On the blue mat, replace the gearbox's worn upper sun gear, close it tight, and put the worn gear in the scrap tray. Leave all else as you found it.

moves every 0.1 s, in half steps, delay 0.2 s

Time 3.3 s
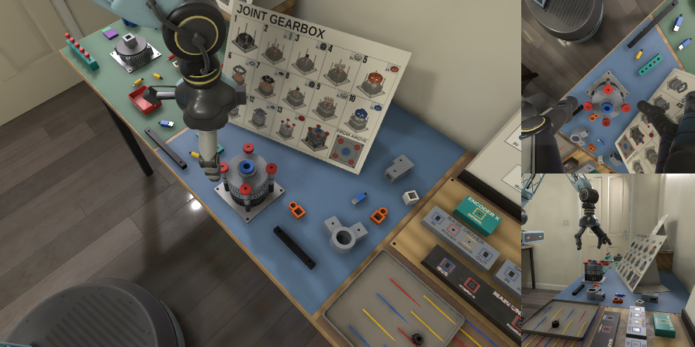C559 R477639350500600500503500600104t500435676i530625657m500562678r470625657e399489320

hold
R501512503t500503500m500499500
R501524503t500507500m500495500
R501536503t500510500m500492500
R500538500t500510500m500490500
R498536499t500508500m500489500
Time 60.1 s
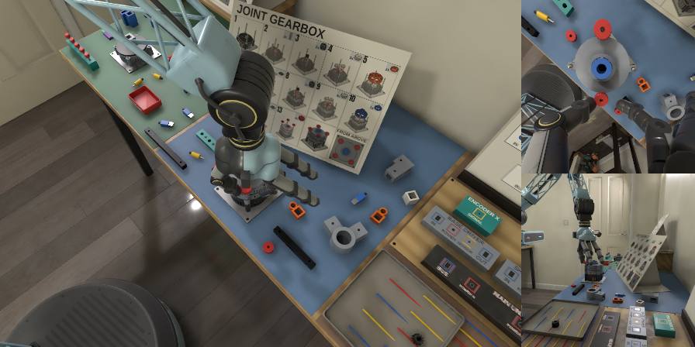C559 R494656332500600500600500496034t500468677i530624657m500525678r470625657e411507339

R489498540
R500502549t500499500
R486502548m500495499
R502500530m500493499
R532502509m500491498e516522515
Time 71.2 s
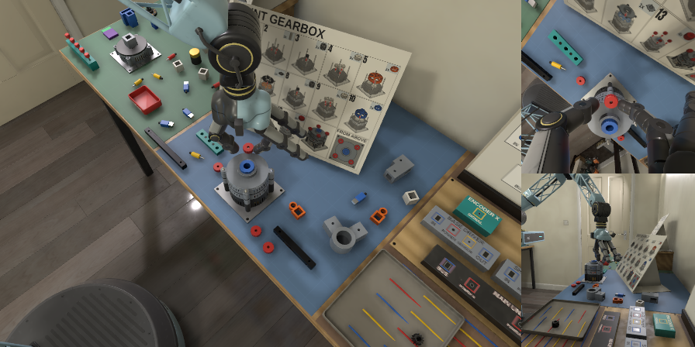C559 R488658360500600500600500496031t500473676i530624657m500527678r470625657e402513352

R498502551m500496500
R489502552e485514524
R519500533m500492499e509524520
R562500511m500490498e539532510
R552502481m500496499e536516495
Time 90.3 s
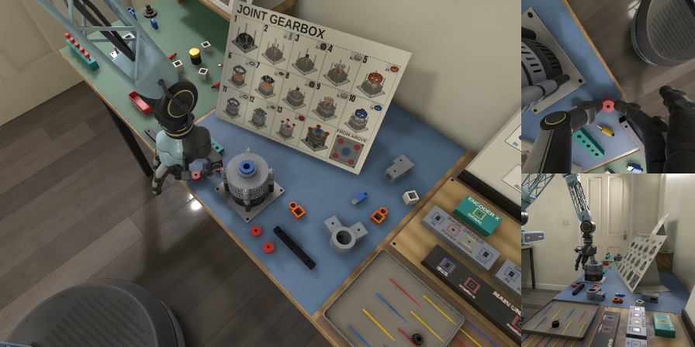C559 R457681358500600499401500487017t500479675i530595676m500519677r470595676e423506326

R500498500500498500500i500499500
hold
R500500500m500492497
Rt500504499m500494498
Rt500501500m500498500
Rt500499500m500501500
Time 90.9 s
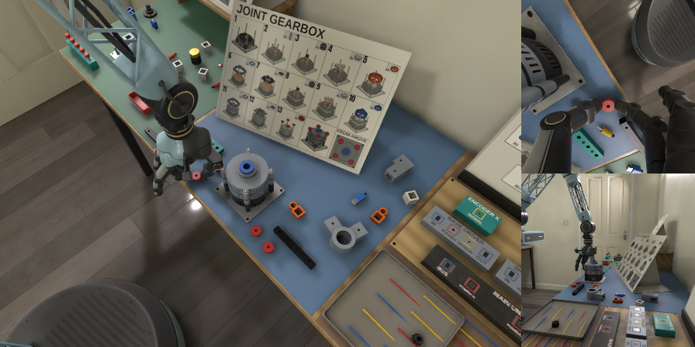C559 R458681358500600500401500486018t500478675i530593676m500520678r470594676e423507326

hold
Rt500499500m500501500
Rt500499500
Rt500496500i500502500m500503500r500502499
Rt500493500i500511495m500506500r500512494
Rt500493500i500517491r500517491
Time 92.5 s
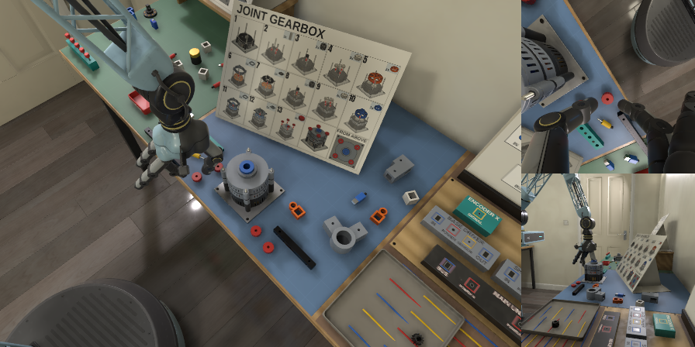C559 R457673358500600500401500486034t500470676i530624657m500527678r470624657e419501322

R499426502e459462467
R500438500e467470470
R500454500e476478478
R502468501e484486485
R500484500e493494493
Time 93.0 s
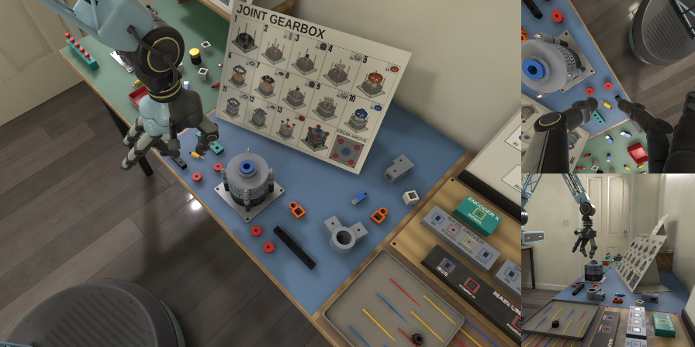C559 R457653358500600500401500486034t500470676i530625657m500527678r470625657e408490313

Re497498498
hold
hold
Rt500497501m500503501
Rt500482506m500518505
Rt500459506m500541505
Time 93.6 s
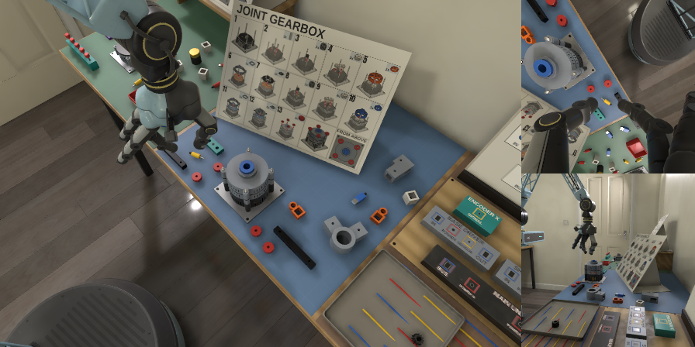C559 R457649358500600500401500486034t500470676i530625657m500527678r470625657e406488311

Rt500446500m500552500
Rt500456496m500545495
Rt500474495m500526494
Rt500484495
hold
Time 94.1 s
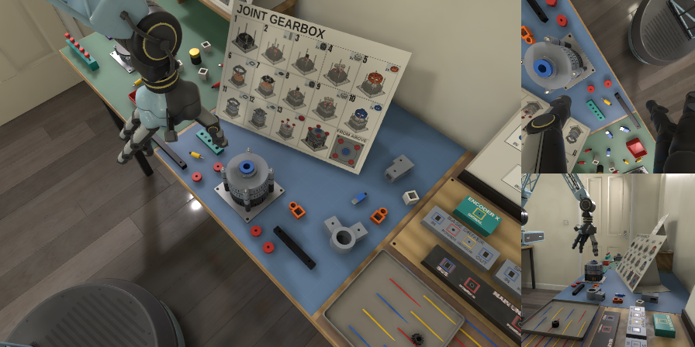C559 R457649358500600500401500486144t500417679i530625657m500585680r470625657e406488311

Rt500496498
R506500499500504500500t500502499m500497500
R514500497500512500500t500507500m500493500
R528500494502522501500t500509500m500491500
R538500489501532503500t500510499m500490499
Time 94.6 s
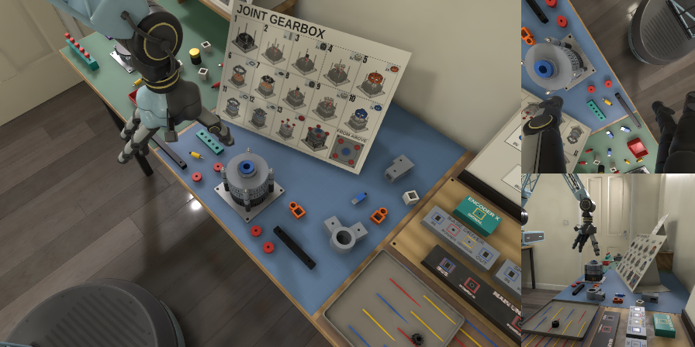C559 R458649358500600500401500487152t500409676i530625657m500590678r470625657e406488311

R549500486499540502500t500509499m500490499
R559500485500548500500t500508499m500490499
R562502485502552501500t500507500m500490500
R563500483502552501500t500506500m500489500
R558502482499548502500t500507500m500489501
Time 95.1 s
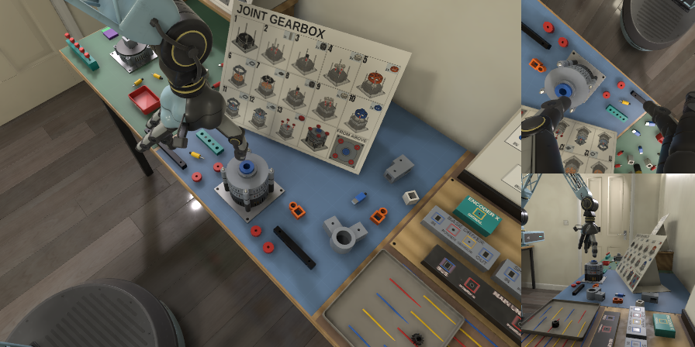C559 R470649355499600500403499522124t500424676i530625657m500572678r470625657e410491312

R551502487499542502500t500507499m500489500
R545502488500538500500t500508499m500489500e515514514
R541502488501534498500t500508500m500489500e511512512
R534502491501528498500t500508500m500488498e512510507
R530504490502524501500t500509500m500488492e513510506
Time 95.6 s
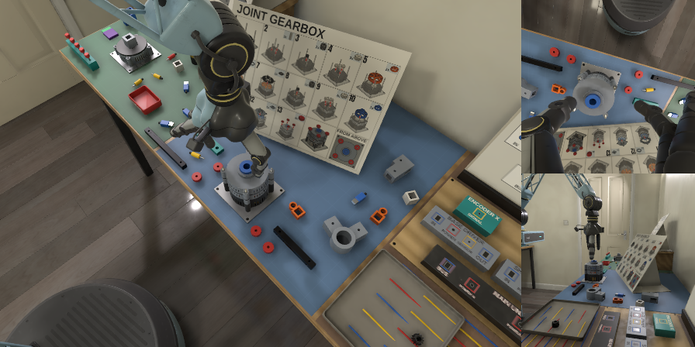C559 R482649351497600501417497556100t500433676i530625657m500557678r470625657e416495314

R523506493502518501500t500510500m500488488e511510505
R517506496500514500500t500510500m500490485
R509502496500508500500t500509500m500496493
R504502498500504500500t500510495m500498494
Rt500511490
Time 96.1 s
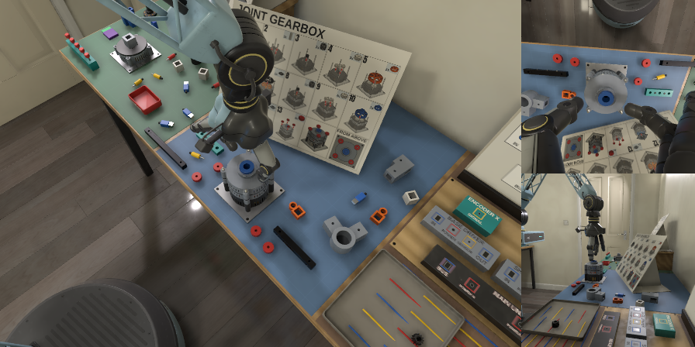C559 R490651349497600502431496572066t500446676i530625657m500536663r470625657e419498316

Rt500511486m500499498
Rt500509489m500498499
Rt500505499i500497503m500494498r500497503
Rt500498500i500499500m500501500r500499500
Rt500500496m500502501
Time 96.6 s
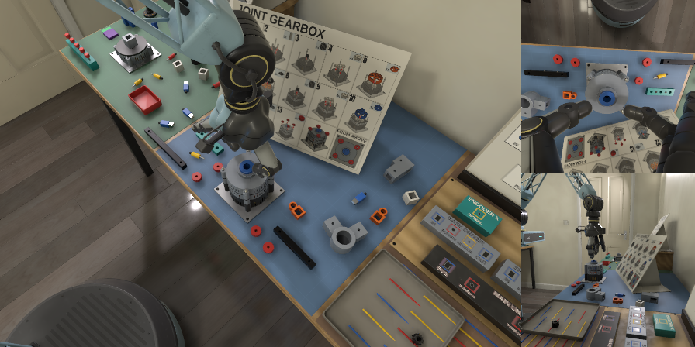C559 R490651349497600503432496573048t500463662i530625657m500534660r470625657e419498316

Rt500500495i500501498m500503501r500501499
Rt500500497i500503497r500503497
Ri500503497r500503497
Rt500500499r500505496
Ri500503497
Rt500501500i500506494r500505496
Rr500503497
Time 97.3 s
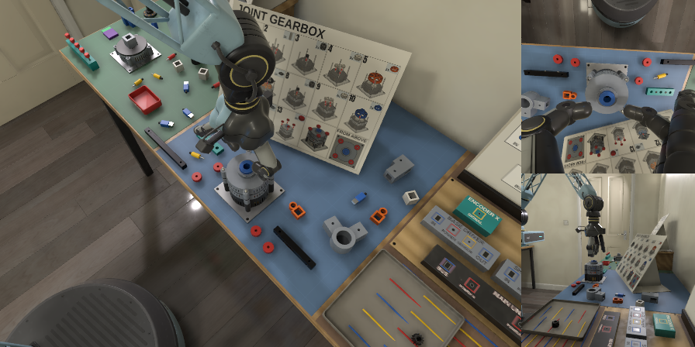C559 R490651349497600503432496573048t500463658i530618662m500534660r470620661e419498316

Rr500501499
hold
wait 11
R500516500
R500532500
R501544498
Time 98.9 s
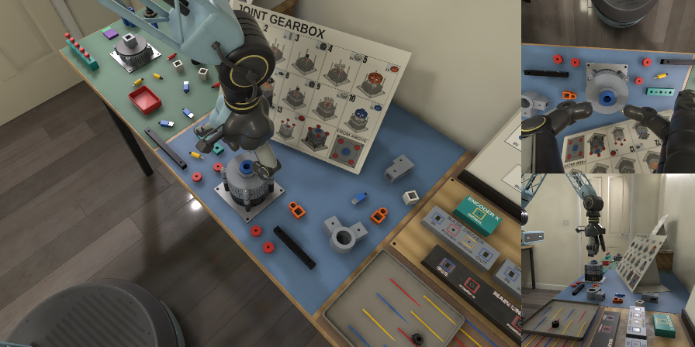C559 R490651349497600503432496573047t500464658i530619662m500534660r470625657e419498316

R501542498
R498534499501500498500
R500526500
R500514500
hold
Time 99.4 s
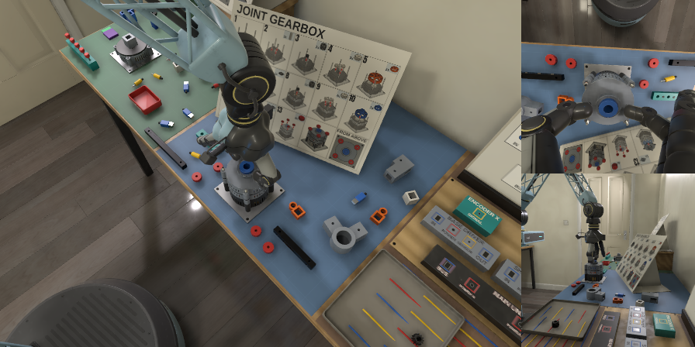C559 R490659349497600502432496573047t500464658i530619662m500534660r470625657e424503318

Rt500499500
hold
Rt500501500m500498500
Rt500504500m500495500
Rt500508500m500492500
Rt500510500m500498500
Rt500506500m500502500
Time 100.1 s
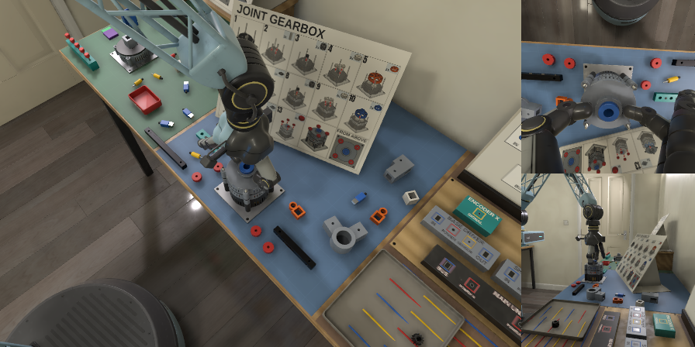C559 R490662349498600503432497573045t500464658i530619662m500533660r470625657e425503318

Rt500501499i500505495m500496498r500499501
Rt500501498i500502498m500492497r500496504
Rt500503498i500498502m500489497r500493506
Ri500495504m500491497r500491507
Rt500505498i500494504r500490508
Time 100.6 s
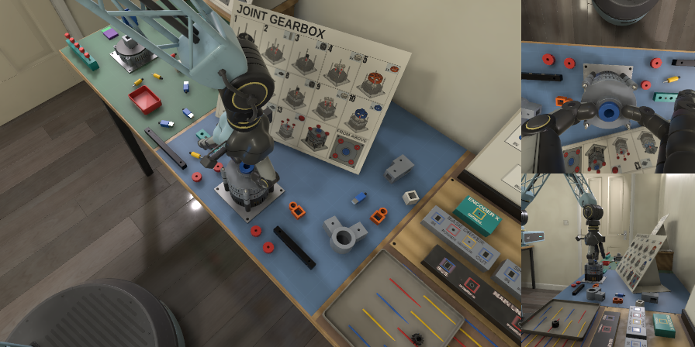C559 R490662349498600503432496573037t500470658i530618663m500530660r470624658e425503318

Ri500494504r500494505
R500500500i500494504r500497502
Ri500492505r500498501
R500498500r500498501
R500490500t500503499i500495503m500493498r500496502
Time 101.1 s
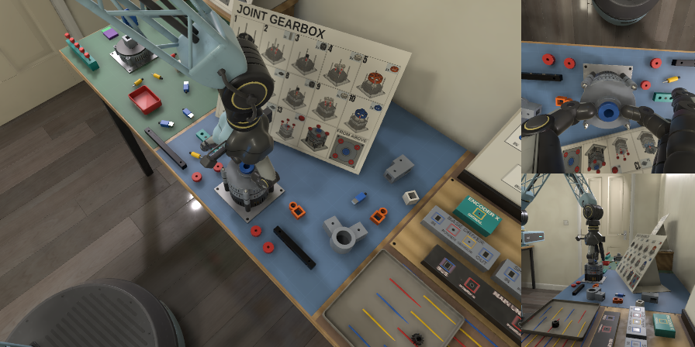C559 R490662349498600503432496573038t500469658i530610669m500530660r470609669e425503318

R500478500t500502499m500496499
R500470500i500500499
R500468500t500503499i500502498r500499500
R500470500i500502499
R500474500
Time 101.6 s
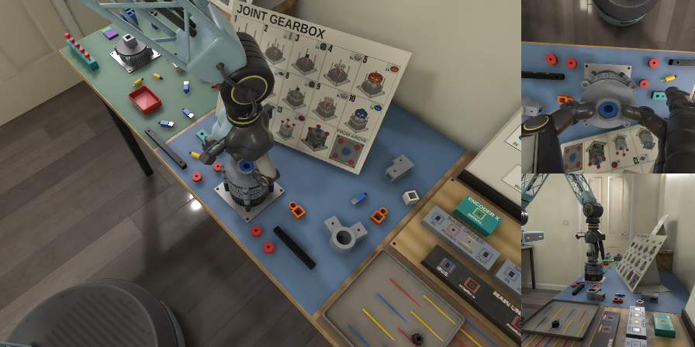C559 R490658349498600503432496573039t500468658i530603673m500531660r470605672e423501317

R500482500
Ri500500499
Ri500502499
Ri500501499r500501500
R502498501
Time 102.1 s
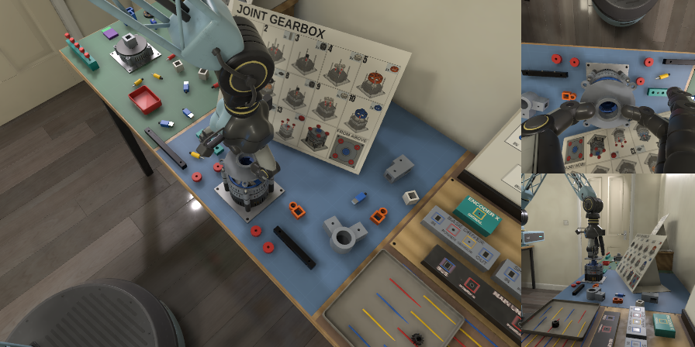C559 R490653349498600503432496573039t500468658i530604672m500531660r470604672e420499315

R513484501500498500500
R529472502500496500500
R563468505500492500500
R595478508501488503500e544534504
R621490510501486503500i500499500m500495498r500500499
R630504511501484503500t500504499i500497501m500494498r500499500
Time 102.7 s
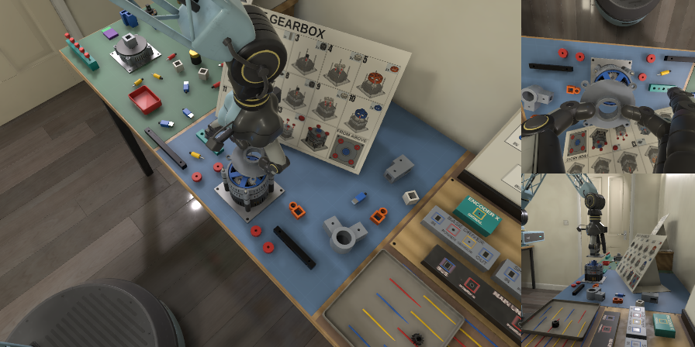C559 R497648350498600503429497571039t500468658i530605671m500531660r470605672e422499315

R627528509502484501500i500495503m500493498r500497502
R612558509502486501500t500505498i500494503m500492497r500493503
R580588508501490498500i500494503m500491496r500493503
R546604506t500506498i500495502m500490496r500495502
R518604502502498497500i500497502r500497502
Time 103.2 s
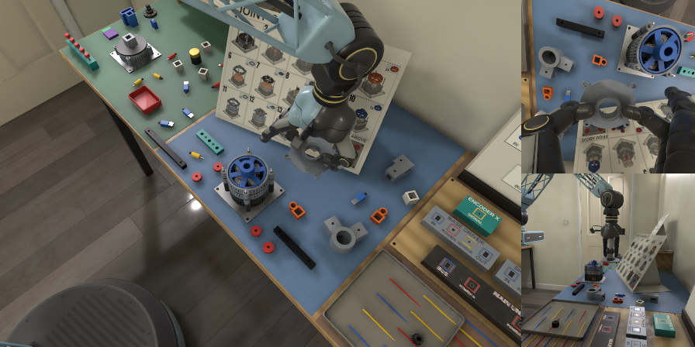C559 R528652352494600503421494561039t500468658i530601673m500530660r470602673e442519316

R504594500i500498501e527552513
R498578499501500498500i500498501r500498501e519542515
R496564500
R498546499
R498532499t500505498m500492497
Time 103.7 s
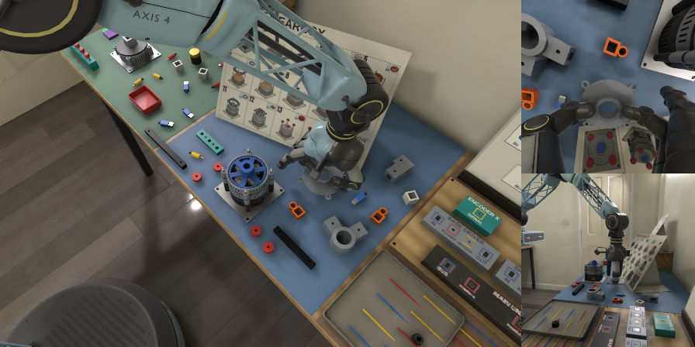C559 R534675352494600503419494558038t500468658i530596676m500530660r470596676e453536319

R499516502t500504499m500493498
Rt500503499i500501499m500496499r500501499
Ri500504498m500495499r500503498
Rt500504499i500503499m500493498r500503499
Rt500503499i500501500m500494498r500501500
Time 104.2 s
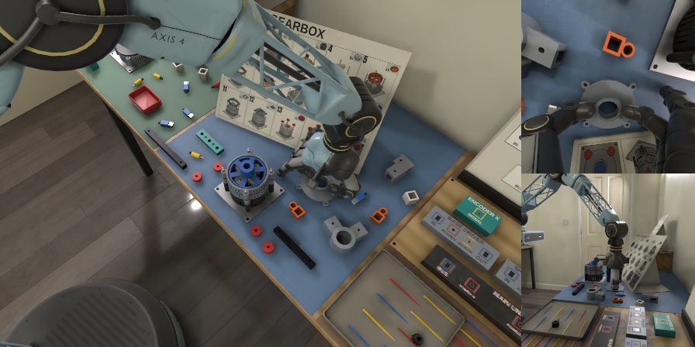C559 R534684352494600503419494559039t500468658i530595676m500530660r470595676e456540320

R500500500t500501499i500498501m500498499r500499501
Rt500499500m500501500r500498501
hold
Rt500499500m500501500
Rt500499500m500501500
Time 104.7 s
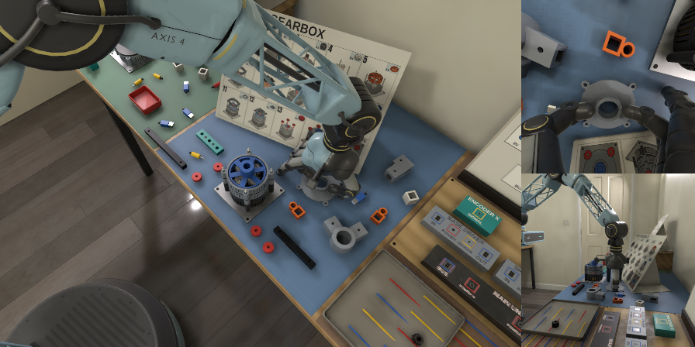C559 R534684353494600503419494559041t500468658i530597675m500532661r470598675e456540320

Rt500496500m500503500
Ri500498501r500498501
Rr500497501
hold
Ri500498501r500497501
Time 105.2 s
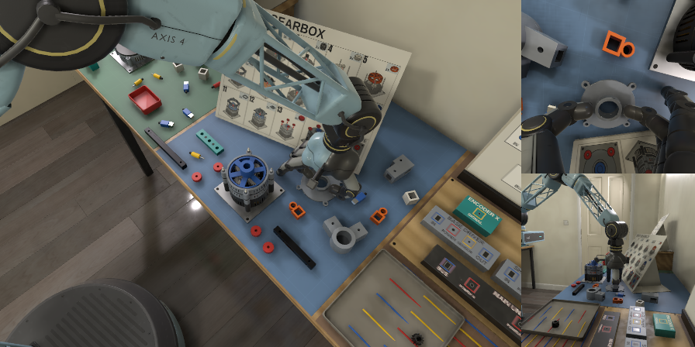C559 R534684353494600503419494559047t500464658i530597675m500535661r470597675e456540320

Ri500497501r500497501
R500500500r500497501
Rr500497501
R500496500i500498500
R500480500
R500462500i500499500
R500458500i500511495r500513494
R498466499i500521489r500518491
R500482500i500520489r500522487
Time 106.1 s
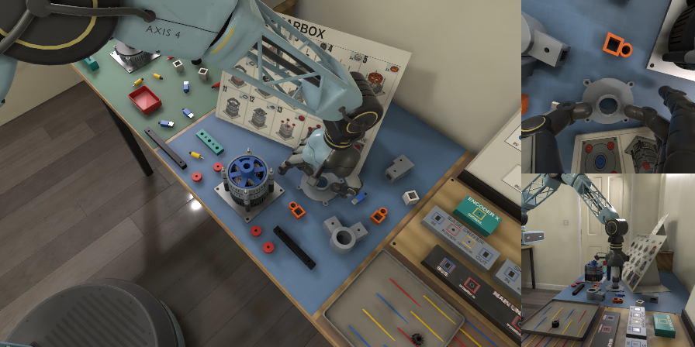C559 R534680353495600503419494559048t500463658i530593676m500535661r470594676e454537319

Ri500518488r500518488
R500500500i500513491r500512491
Ri500508494r500507494
R500496500t500498503i500504497m500502503
R500484500t500494509i500501499m500505508r500505496
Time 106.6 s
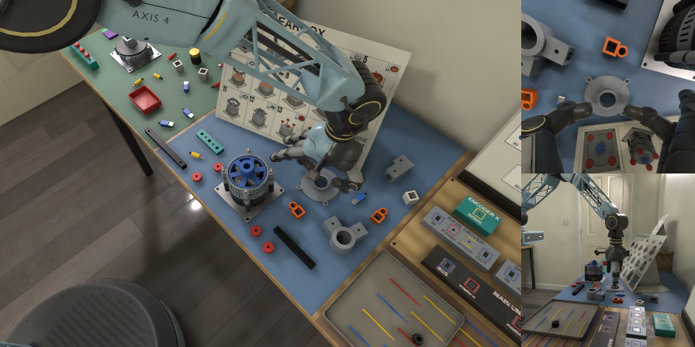C559 R534676353495600503419494559048t500463658i530620661m500535661r470622660e453535319

R500466500t500493512i500503497m500507512r500505496
R498444499t500489515i500502498m500506512
R496424500t500489510i500502498m500510509r500501499
R486410496500502500500t500488505i500503497m500511505e462442493
R470404491t500489501m500512502e450430492
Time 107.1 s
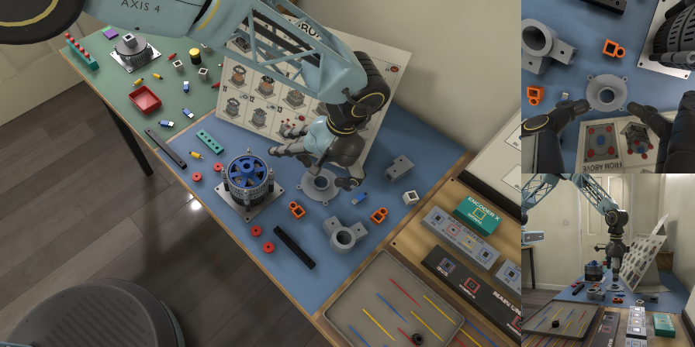C559 R534669352495600503419494559065t500455670i530623659m500543673r470624657e451531318

R441422481498504499500t500489500m500512501r500502498e439422488
R416450473498508499500t500489499m500512500e434420484
R401478470498510499500
R399492476497510498500t500496500
R405500482497510498500
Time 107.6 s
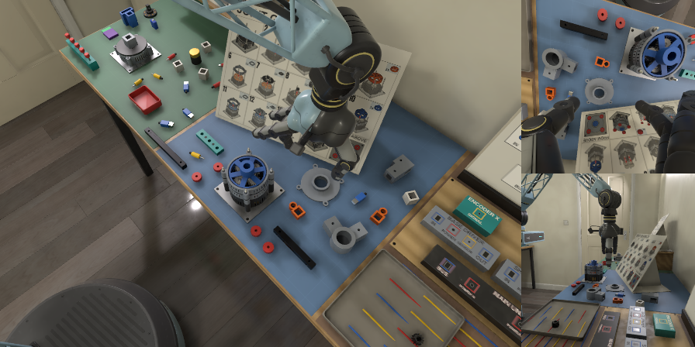C559 R522650349497600503421495561100t500437676i530622659m500561678r470623659e437512314

R412500494498510499500
R425498502497512501500
R438500513496510500500
R451504518496510500500
R460508518498508499500
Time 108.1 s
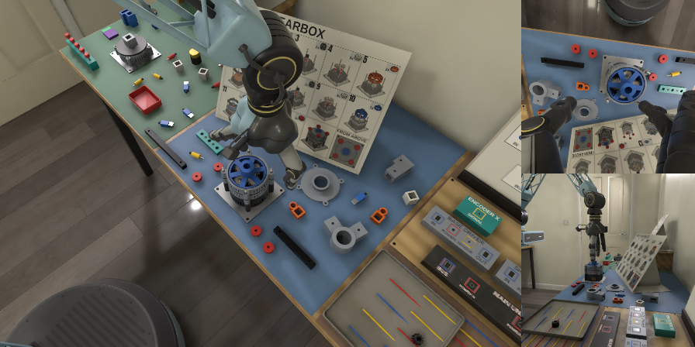C559 R499649346499600502427498569109t500433676i530622659m500565678r470623659e423499314

R475512513
R486516508500502500500
hold
hold
hold
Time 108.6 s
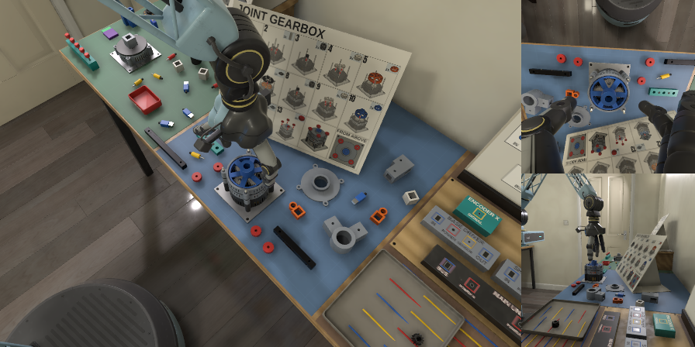C559 R490651349500600500432500573109t500433676i530622659m500565678r470623659e418498317

R500500500
hold
hold
hold
R500516500
R500534500
